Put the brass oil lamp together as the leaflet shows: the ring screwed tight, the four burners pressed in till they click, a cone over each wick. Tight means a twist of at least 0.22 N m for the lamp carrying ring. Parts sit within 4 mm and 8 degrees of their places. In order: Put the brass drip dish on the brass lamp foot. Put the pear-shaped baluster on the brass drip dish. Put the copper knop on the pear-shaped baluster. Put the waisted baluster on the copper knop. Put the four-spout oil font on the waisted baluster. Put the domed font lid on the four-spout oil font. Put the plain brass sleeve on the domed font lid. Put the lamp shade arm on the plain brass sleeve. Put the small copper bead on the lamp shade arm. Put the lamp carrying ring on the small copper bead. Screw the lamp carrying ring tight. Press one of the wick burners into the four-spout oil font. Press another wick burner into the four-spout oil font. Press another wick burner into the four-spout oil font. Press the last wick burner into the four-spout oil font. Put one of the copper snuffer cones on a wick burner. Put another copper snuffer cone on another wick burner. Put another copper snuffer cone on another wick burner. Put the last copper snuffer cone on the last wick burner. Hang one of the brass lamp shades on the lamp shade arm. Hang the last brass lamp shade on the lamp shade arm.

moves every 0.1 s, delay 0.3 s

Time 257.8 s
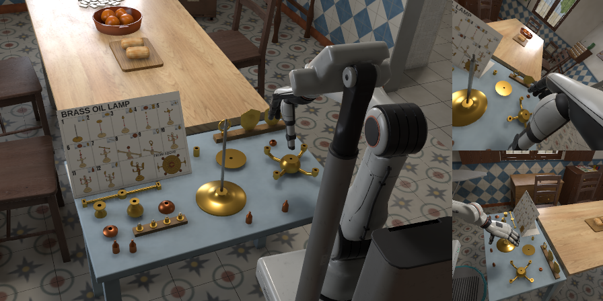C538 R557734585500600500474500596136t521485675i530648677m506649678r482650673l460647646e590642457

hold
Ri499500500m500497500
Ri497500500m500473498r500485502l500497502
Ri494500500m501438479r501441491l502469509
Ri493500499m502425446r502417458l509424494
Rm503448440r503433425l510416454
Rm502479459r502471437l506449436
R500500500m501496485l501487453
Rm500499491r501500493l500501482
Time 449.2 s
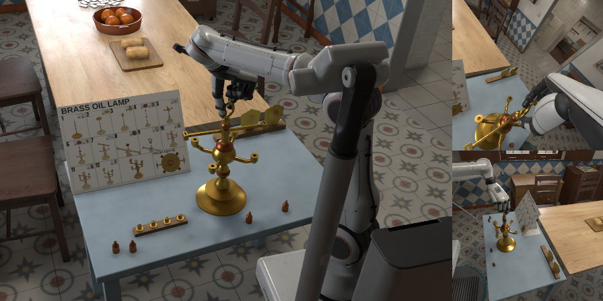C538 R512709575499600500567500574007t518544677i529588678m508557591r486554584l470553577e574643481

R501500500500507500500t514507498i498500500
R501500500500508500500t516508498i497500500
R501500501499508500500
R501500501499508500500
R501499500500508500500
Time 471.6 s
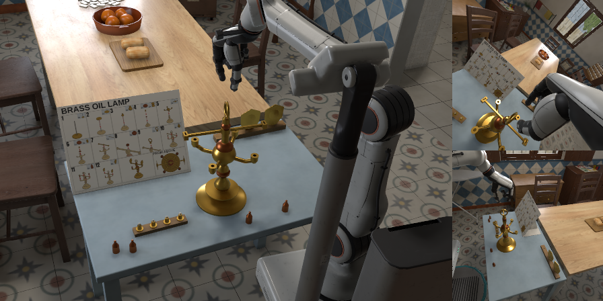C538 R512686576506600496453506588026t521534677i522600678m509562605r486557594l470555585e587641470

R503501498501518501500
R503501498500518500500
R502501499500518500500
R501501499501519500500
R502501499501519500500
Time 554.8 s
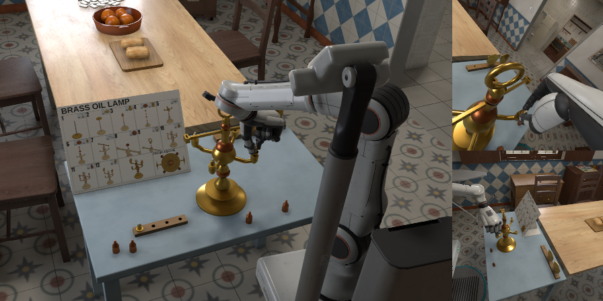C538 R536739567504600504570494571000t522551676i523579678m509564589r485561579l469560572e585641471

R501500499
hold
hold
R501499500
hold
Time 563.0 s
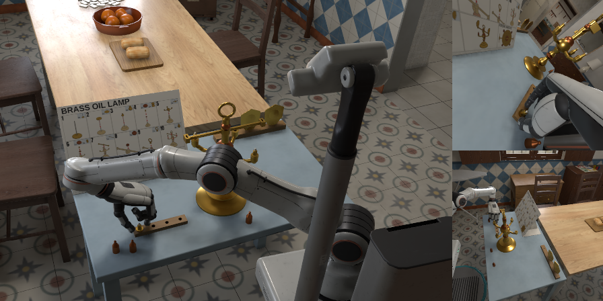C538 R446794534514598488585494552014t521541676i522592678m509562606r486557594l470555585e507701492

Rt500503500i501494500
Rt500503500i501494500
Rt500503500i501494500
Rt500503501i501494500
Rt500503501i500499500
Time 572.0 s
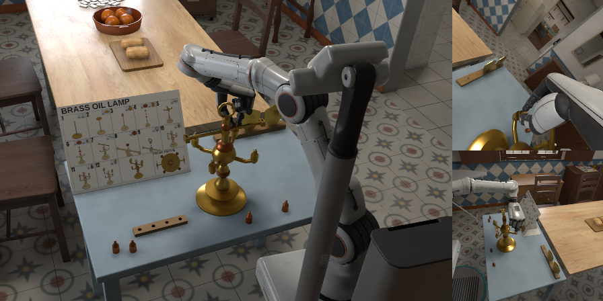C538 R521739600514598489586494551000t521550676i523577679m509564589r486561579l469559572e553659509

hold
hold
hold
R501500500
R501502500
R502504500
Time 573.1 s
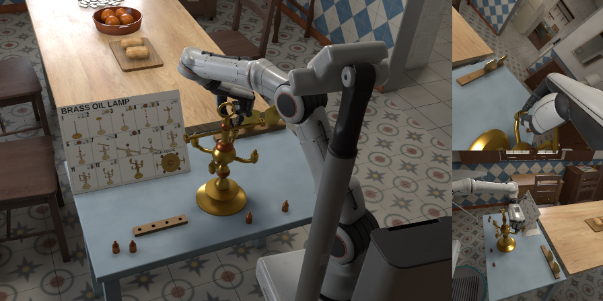C538 R521741601514598489586494551000t521549676i523577679m509564589r486561579l469559572e552659509

R502509499
R502499499500500500500
hold
hold
hold
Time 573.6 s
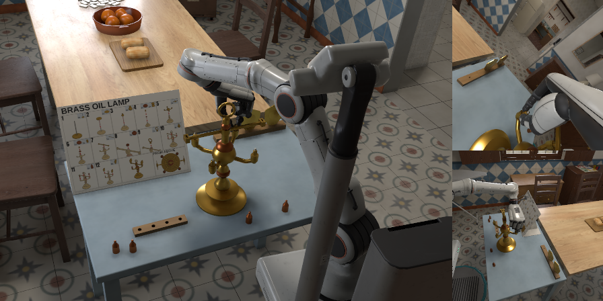C538 R521742601514599489586494551000t521550676i523577678m509564589r486561579l469559572e552659510

hold
hold
R502498499
R502497499
Rt503514496i503485494
Rt503516496i503483494
Rt503518495i503483493
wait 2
Rt501509497i501491497
R502497499t500499500i500500501
R501496499i500501500
R501495499t500499500i500501500
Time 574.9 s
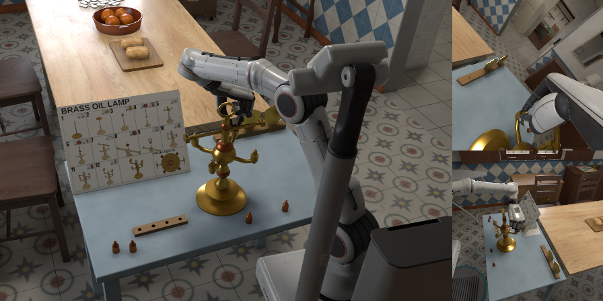C538 R521742601514598489586494551000t522549676i524577678m509564589r486561579l469559572e552659509

R500487501t500499500i500502499
R499477502499500500500t500498500i500502500
R503466502499499499500t500492500i499512500m500498506r500500504l501498504
R510458502498497499500t500488500i498516500m500499506r500498505l500498504
R518454498497494499500t499489500i498515500m500498511r500497510l501497508
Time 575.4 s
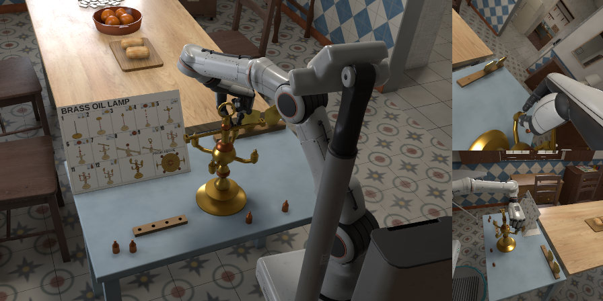C538 R521738601514598489586494551004t522547677i523579678m509564589r486561579l469559572e553659509

R524454492497492498500t500495500m500500506l500499505
R526459480497492499500t499500500m499501505r500500505l500500504
R525468469498492500500t500502500i500500499m499500503r500500503l500500502
R522479457500492500500m500500503r500500503l501499504
R516492450502494501500m500500503l501500502
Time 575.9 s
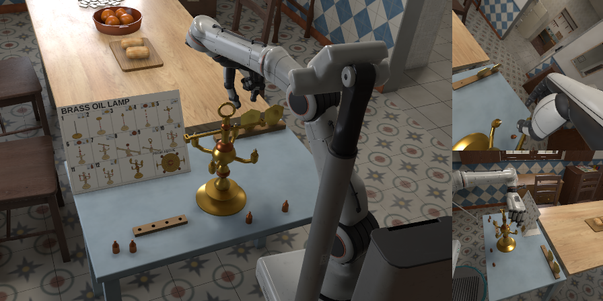C538 R529715599516598487580495559024t521534677i521597679m509562600r486557590l469556580e558654505

R510502447502496502500m500500503l501500502
R508510446502496503500r500499501
R506517447502496503500
R505521449502496503500
R504527454502496504500
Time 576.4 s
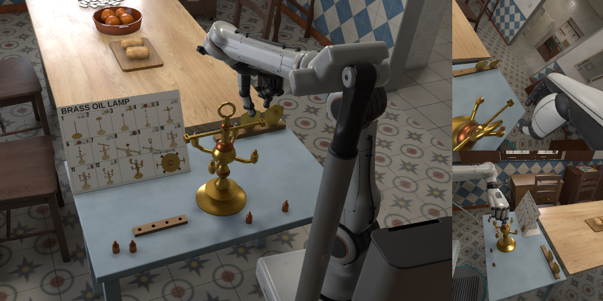C538 R537709574515598491572495569022t521536677i522597678m509562604r486558593l470556584e576643481

R503534458501495504500
R502542465501494504500
R500546474501494504500
R499549483500494503500
R498552491500494503500
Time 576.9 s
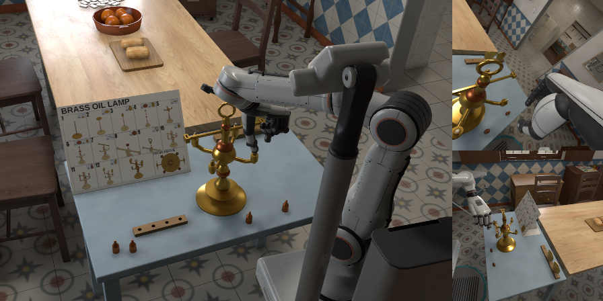C538 R537724549509600499565495575022t521536677i522597678m509562605r486557594l470556585e595641464

R497552499500494503500
R496552504500494503500
R495551507500494503500
R496549508501495503500
R497545507501496503500
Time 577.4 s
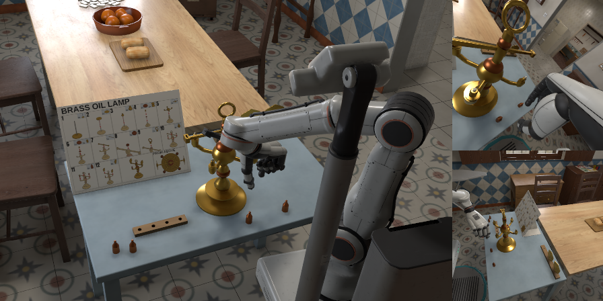C538 R535753543505600501556496583022t521536677i522597678m509562605r486557594l470556585e597642464

R499540505500497502500
R500528503
R500517502
R500507501
hold
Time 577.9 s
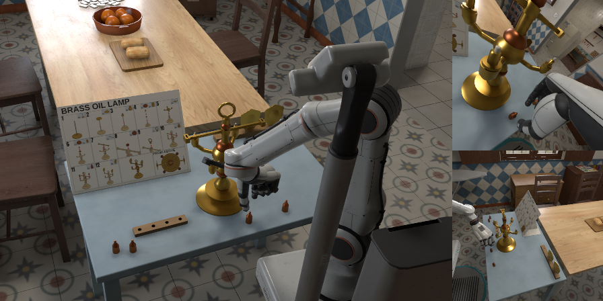C538 R534778546502600501549498587022t521536677i522597678m509562605r486557594l470556585e582641473

hold
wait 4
R500500501
hold
hold
hold
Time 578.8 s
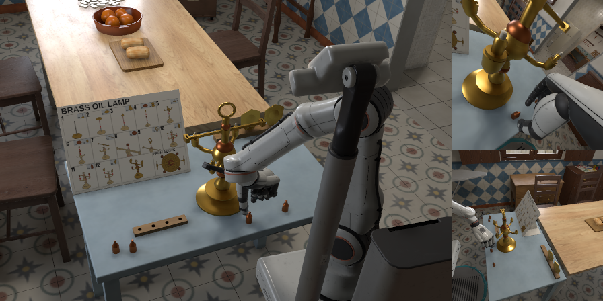C538 R533781547502600502549498587022t521536677i522597678m509562605r486557594l470556585e578642475

R502512503501500500500
R503524506
R503530505
R503529504
R502523502
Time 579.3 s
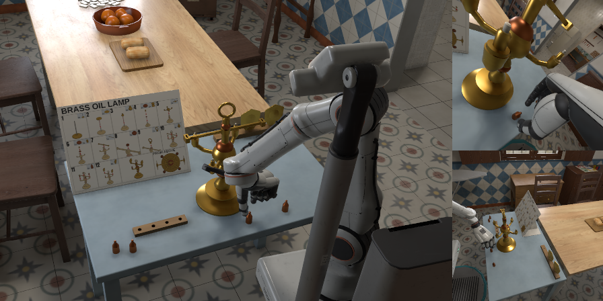C538 R533784548502600502549497587022t521536677i522597678m509562605r486557594l470556585e576642477

R501514500
R501505499
hold
R501499500
hold
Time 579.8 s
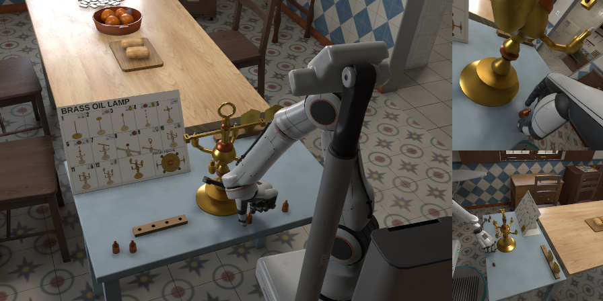C538 R534796550502600502549497587022t521536677i522597678m509562605r486557594l470556585e565645485

hold
Rt500506500i500496500
Rt500511500i500490500
Rt500512500i500489500
Rt500511500i501489500
Rt500501500i500499500
Rt500503498i500496498m500500498r500501498l500500498
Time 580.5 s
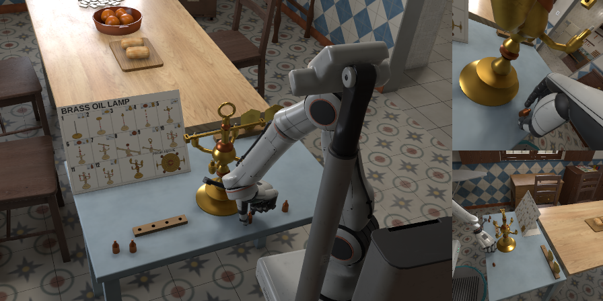C538 R534796550502600503549497587011t521544677i522591678m509562605r486557594l470556585e565646485

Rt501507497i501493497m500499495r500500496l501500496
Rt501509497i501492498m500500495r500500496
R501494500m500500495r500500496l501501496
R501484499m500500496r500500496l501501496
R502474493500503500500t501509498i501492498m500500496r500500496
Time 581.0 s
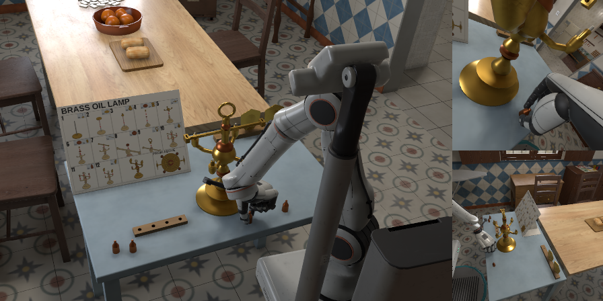C538 R534796550502600503549497587004t522548676i522585677m509562602r486557591l470556582e565646485

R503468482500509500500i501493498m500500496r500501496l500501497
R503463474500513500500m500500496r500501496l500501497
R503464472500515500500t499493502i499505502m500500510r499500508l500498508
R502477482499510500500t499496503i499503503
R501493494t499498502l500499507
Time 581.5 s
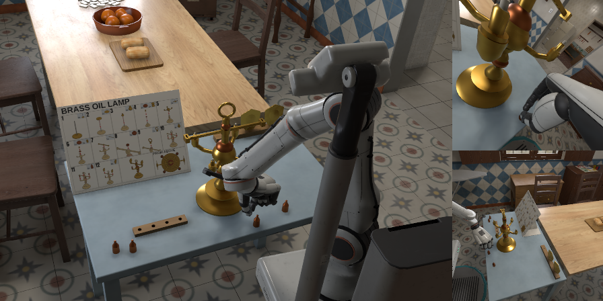C538 R535784545502600504557496582000t523557674i523578676m509562595r486557585l470557576e573643478

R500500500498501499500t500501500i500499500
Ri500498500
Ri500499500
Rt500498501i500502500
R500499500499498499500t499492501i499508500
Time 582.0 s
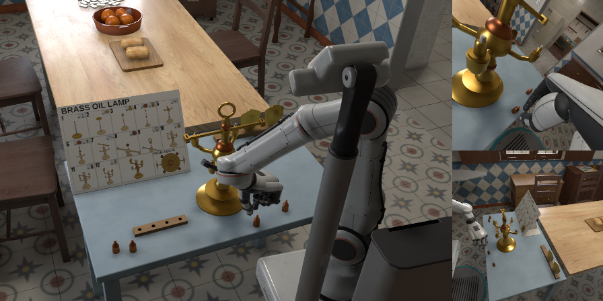C538 R535776538502600503566496575000t522553676i523580678m509562605r486557593l470555584e580641473

R498499500498495497500t500487501i499513500
R496499500496491495500t500485500i499514500
R493498500494487492500
R490498502494486491500
R489498504495485491500
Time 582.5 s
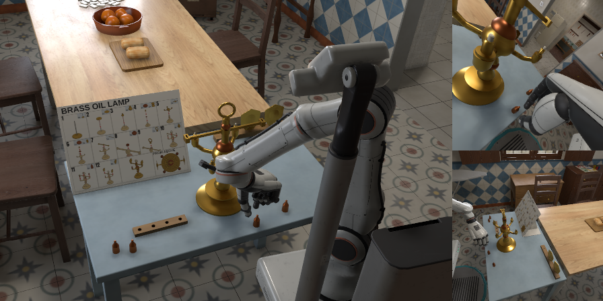C538 R534776538505600500562496578012t521543677i522590678m509562606r486557593l470556584e580641473

R492499508495485491500
R496500512496485490500
R501506514497486491500
R506514512498489493500
R508517508499494497500
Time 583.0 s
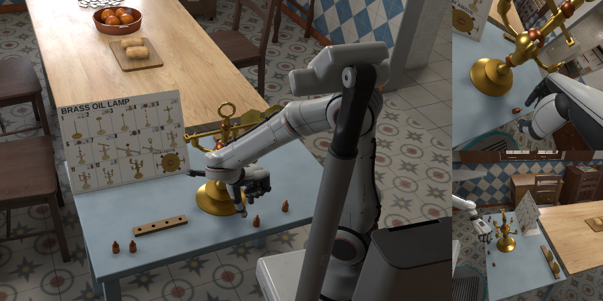C538 R530775540524597493538497592022t521536677i522596678m509562606r486557593l470556584e574642476

R508515503500497499500
R505508500
hold
hold
hold
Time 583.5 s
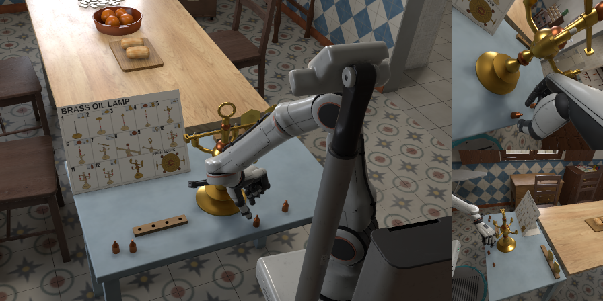C538 R534782545534594494524498597022t521536677i522596678m509562606r486557593l470556584e568644481

hold
R506511502
R511523504
R514529503
R512527502
R510521500
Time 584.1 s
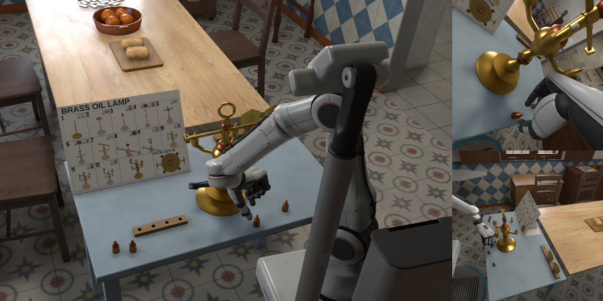C538 R534784545534594494524497597022t521536677i522596678m509562606r486557593l470556584e567644481

R506513500
R503505500
R502501500
hold
hold
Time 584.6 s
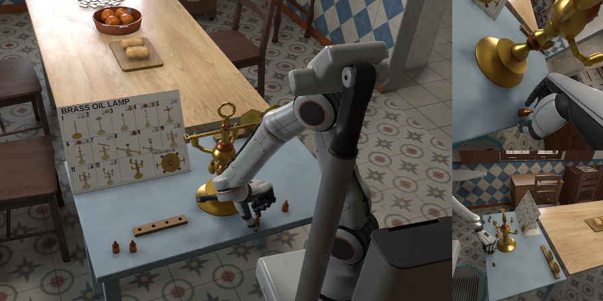C538 R539797546534594494524498597023t521536677i522596678m509562606r486557593l470556584e559648487

hold
Rt500508500i500494500
Rt500513500i500488500
Rt500514500i501487500
Rt500505500i500494500
Rt501503498i501495498m500500499r500500499l501500499
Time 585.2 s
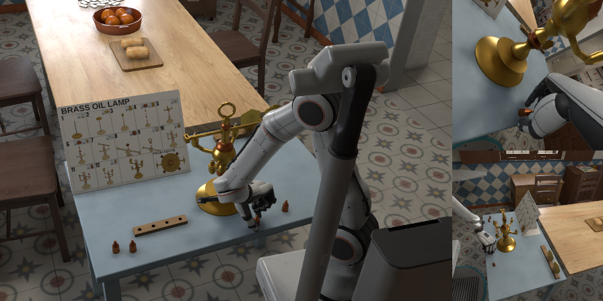C538 R540798546534594494524497597017t521540677i522593678m509562606r486557593l470556584e559648488

Rt501507497i502492497m500499495r500500496l501500496
Rt501510497i502490497
Ri501492497m500500495r500500496l501501496
R500494499m500500495r500501496l501501496
R500484499500501501500i501491497r500501496
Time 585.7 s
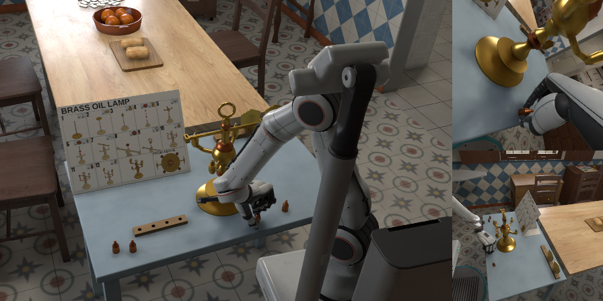C538 R540798546534594494524497597005t522547676i523585678m509562602r486557591l470556582e559648488

R497472496500502501500m500500496r500501496l500501497
R493462490500504500500m500500496r500501496l500501497
R487458484500507499500
R482457480500509499500m500500496r500501496l500501497
R480458480499509499500
